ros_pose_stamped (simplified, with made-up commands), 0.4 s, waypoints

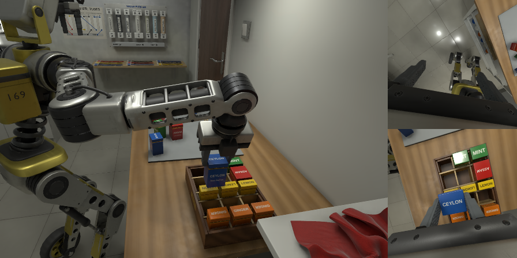R 113 -664 187, 25 24 -94, 69 -73 -1, 49. L 325 240 411, 0 0 -100, 0 -100 0, 110. Base. Camera -294 -850 507, 75 47 -47, 55 -83 4
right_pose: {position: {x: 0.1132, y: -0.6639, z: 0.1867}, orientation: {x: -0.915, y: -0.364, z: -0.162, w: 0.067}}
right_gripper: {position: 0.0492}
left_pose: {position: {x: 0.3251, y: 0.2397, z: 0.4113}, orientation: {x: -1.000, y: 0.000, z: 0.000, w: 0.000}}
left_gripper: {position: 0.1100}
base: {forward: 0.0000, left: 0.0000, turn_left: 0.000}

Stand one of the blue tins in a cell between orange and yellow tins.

right_pose: {position: {x: 0.0853, y: -0.6802, z: 0.1675}, orientation: {x: -0.909, y: -0.380, z: -0.160, w: 0.066}}
right_gripper: {position: 0.0393}
left_pose: {position: {x: 0.3249, y: 0.2399, z: 0.4115}, orientation: {x: -1.000, y: 0.000, z: -0.001, w: 0.000}}
base: {forward: 0.0001, left: 0.0000, turn_left: 0.000}
